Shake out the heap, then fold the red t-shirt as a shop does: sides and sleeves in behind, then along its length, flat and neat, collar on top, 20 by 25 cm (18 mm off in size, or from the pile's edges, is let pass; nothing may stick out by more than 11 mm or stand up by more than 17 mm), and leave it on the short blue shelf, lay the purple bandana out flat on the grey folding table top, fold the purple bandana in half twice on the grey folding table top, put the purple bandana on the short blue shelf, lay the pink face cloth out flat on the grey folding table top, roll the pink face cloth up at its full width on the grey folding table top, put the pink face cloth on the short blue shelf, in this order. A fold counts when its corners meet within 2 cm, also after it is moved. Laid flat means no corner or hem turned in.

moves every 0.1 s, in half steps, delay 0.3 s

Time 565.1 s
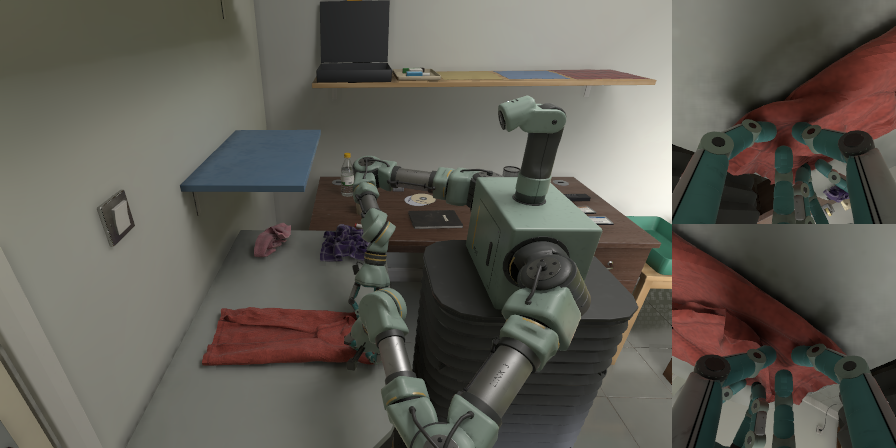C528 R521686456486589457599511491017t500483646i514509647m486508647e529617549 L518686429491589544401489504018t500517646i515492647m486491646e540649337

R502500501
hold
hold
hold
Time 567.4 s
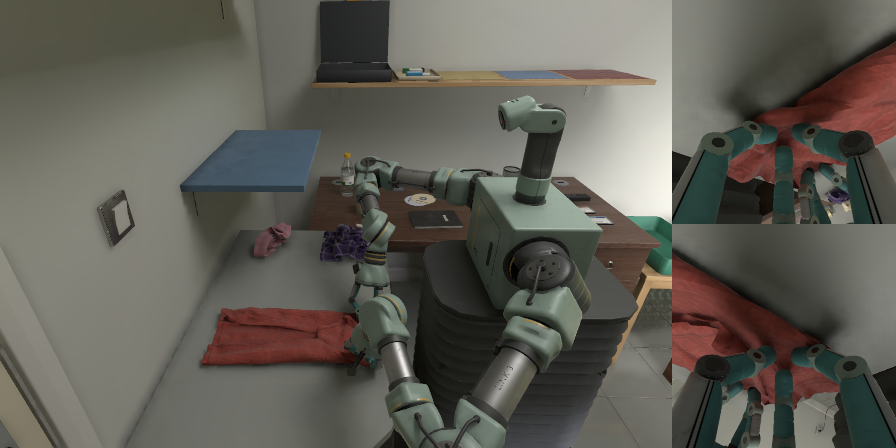C528 R521687459486589457599511491017t500483646i514508646m486508647e531618552 L518688427491589544401488504017t500517646i513492646m486491646e542649335

R503500511i503501501 L501500489
R501498510i504501502 L501500489
R501498510i505501502 L502500492i508498503
R501498510i505502502 L502500492
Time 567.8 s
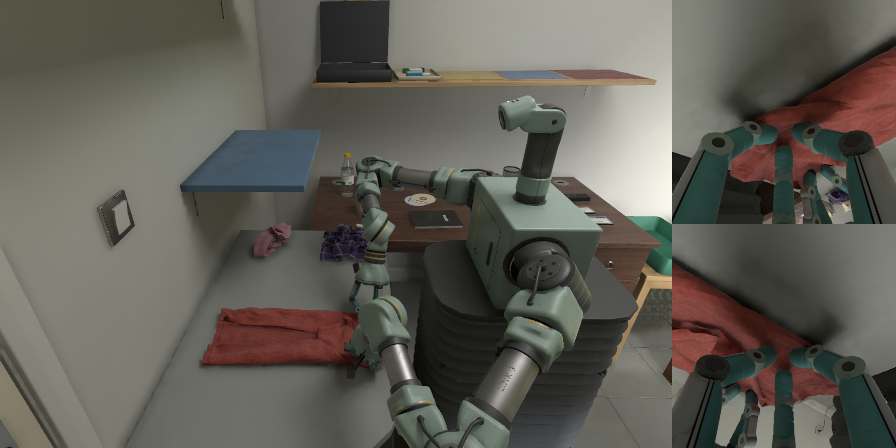C528 R522688460486589457599511491016t500483646i513508646m486508647e532618554 L518688426491589544401488503017t500517646i513492646m486491646e543649334

R502500508i505502502 Li509498503
Ri506502502
Li510498503
hold
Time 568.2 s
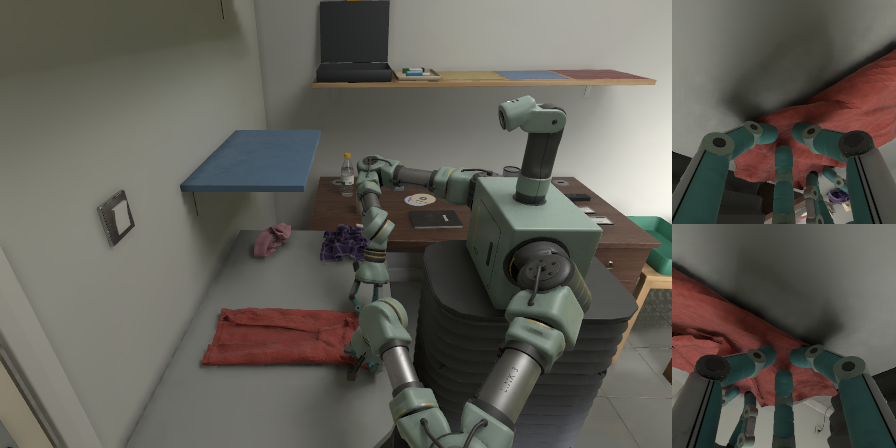C528 R522688462486589457599511491016t500483646i513508646m486508647e533618555 L518688424491589544401488504017t500517646i513492646m486491646e544648332

Ri507502502
Li510497504
hold
R502496501t500497500i511504503m497502500 L501500498t500504500i514495503m496498500
R502482501t500488500i520510502m489506500 L501486498t500512500i523489502m489494500
R501464503t500486500i524512501m488507500 L499468497t500514500i528487501m488493500
R497448505499506502500i523512500 L497448496502496501500t500510500i527487501
R492438507497512505500 L493438496502490501500i520490500
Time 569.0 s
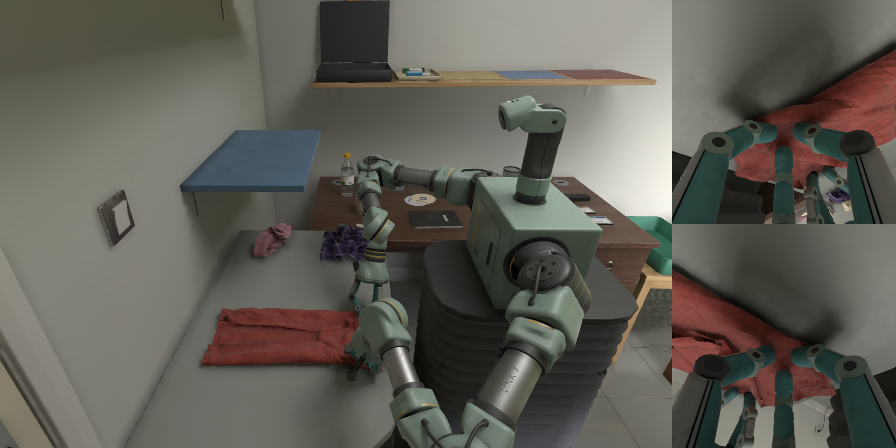C528 R522688463486589457599511491020t500481647i515508646m484509647e533618556 L518688424491589544401488504021t500519646i514492646m484490646e544648332

R482446508492522507500i497499500 L482444495504482500500i503497500m498499500
R475458509488528509500i491496500m499501500 L473458495505476498500i490504500
R461474513487534511500i490496500e515508519 L459472491506470497500i486506500
R451480514487536511500e513512518 L450480491505468498500
